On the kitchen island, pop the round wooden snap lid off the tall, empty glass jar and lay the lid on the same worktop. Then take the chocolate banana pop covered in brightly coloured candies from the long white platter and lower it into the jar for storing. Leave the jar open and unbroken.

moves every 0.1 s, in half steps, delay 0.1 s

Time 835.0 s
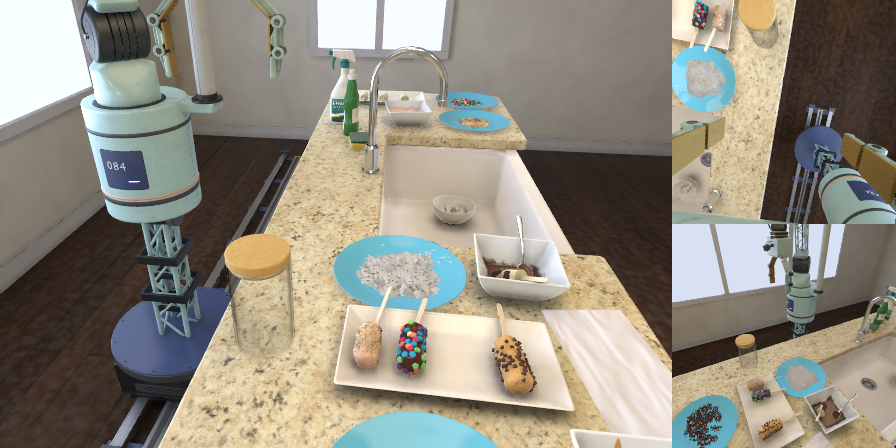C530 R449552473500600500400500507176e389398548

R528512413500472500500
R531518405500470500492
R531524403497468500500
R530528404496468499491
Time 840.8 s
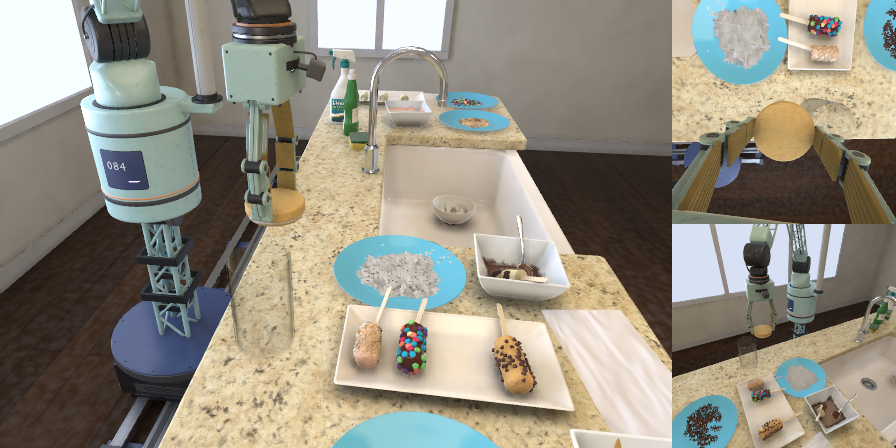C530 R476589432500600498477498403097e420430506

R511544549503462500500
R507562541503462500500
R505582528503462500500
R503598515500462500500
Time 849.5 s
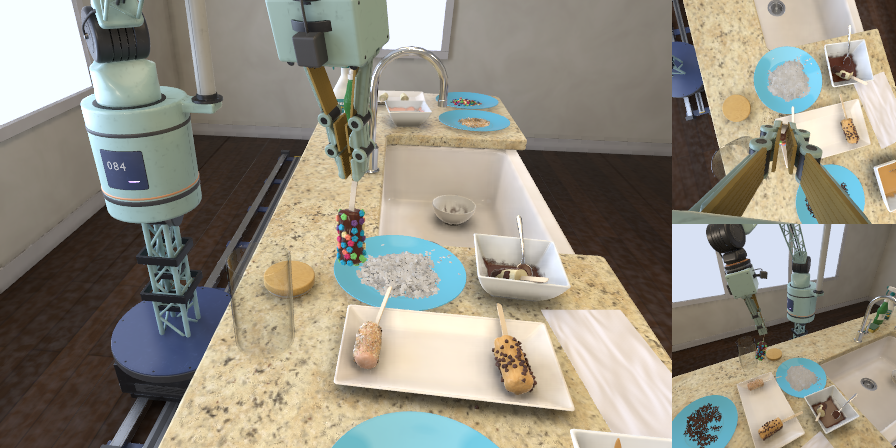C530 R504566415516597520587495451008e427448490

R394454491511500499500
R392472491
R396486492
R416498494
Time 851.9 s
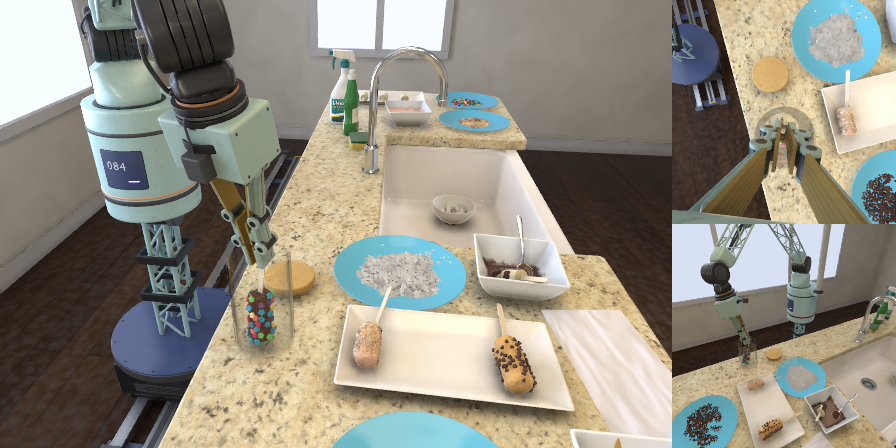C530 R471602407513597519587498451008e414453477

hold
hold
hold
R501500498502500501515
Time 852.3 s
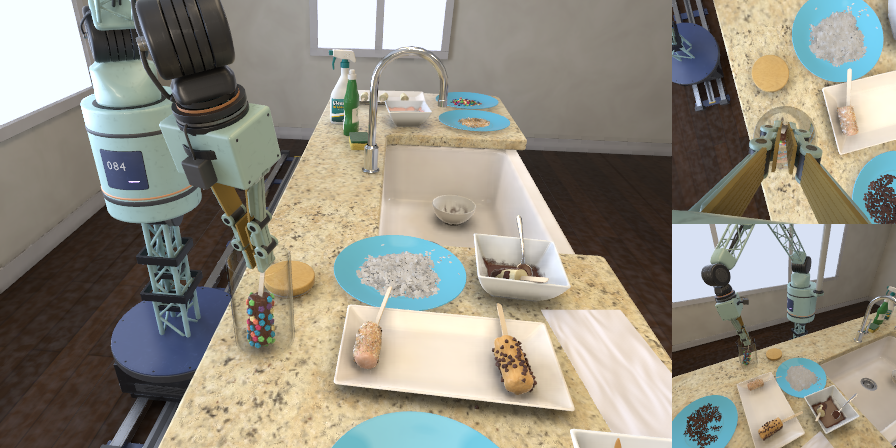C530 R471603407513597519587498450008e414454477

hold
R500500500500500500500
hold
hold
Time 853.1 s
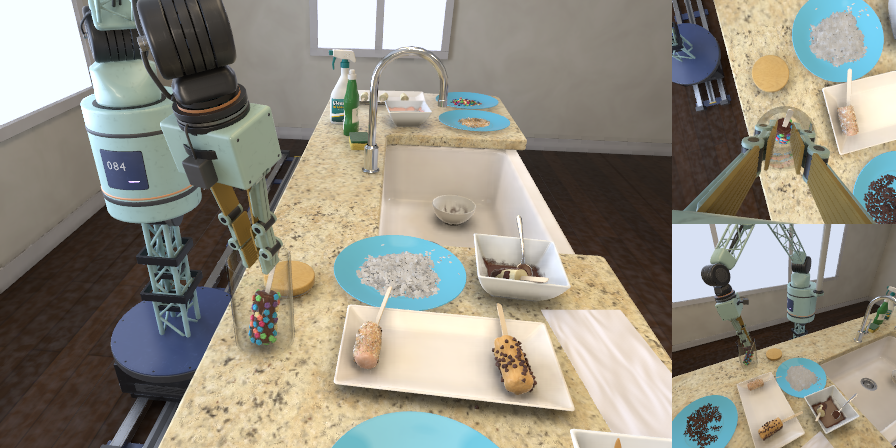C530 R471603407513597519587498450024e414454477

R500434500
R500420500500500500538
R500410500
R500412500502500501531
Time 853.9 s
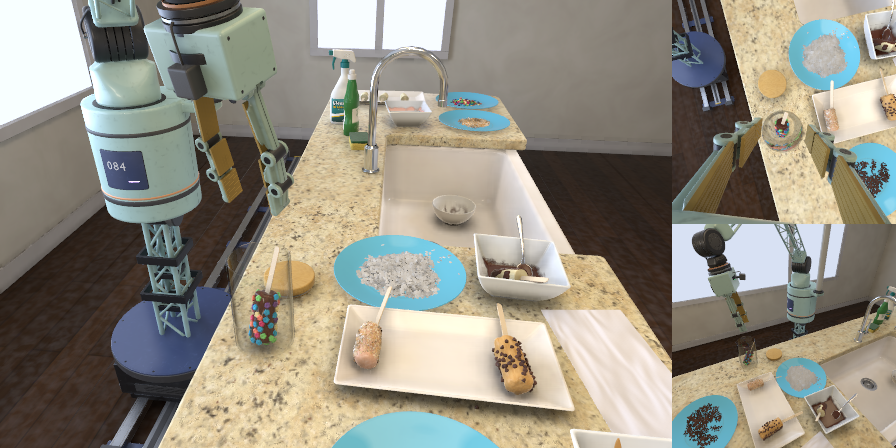C530 R471575407512597519587498450075e410442485

hold
hold
hold
hold
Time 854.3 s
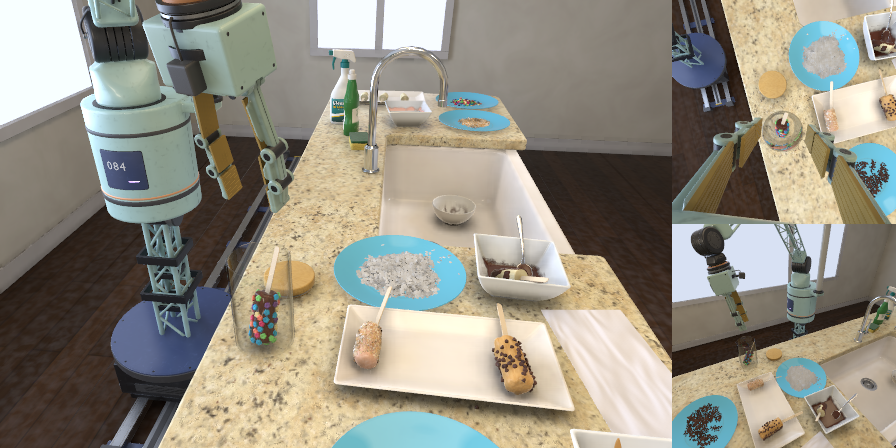C530 R471575407512597519587499450075e410442485

R500500500
hold
hold
hold
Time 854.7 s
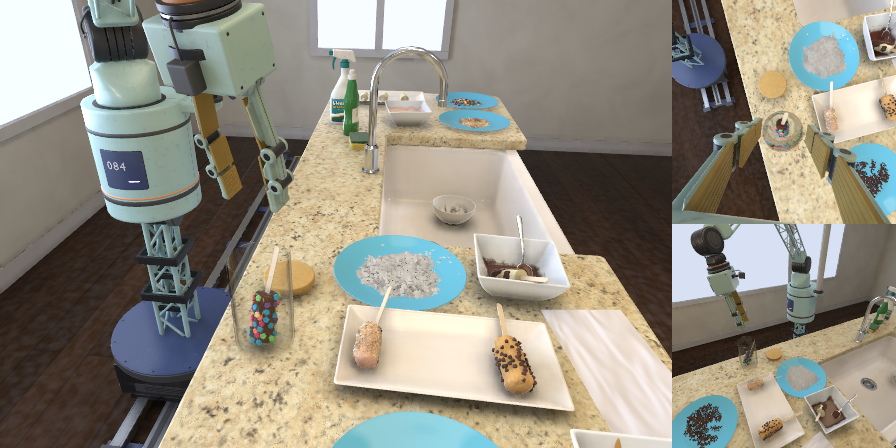C530 R471575407512597519587499450075e410442485

hold
hold
hold
hold
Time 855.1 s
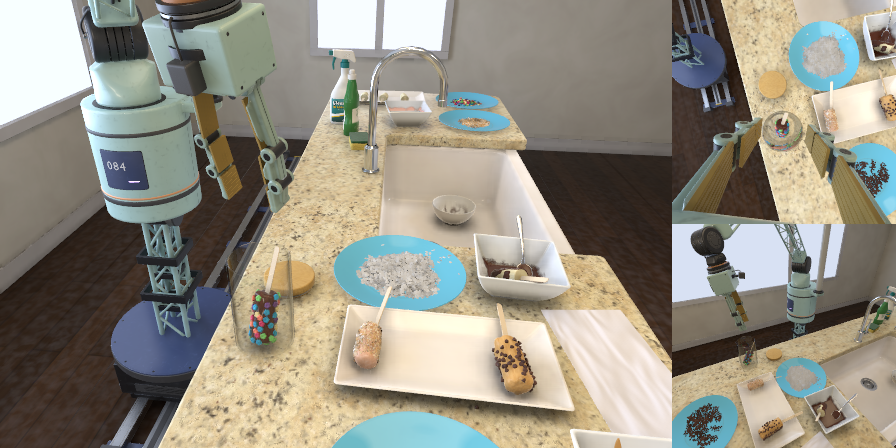C530 R471575407512597519587499450075e410442485

done
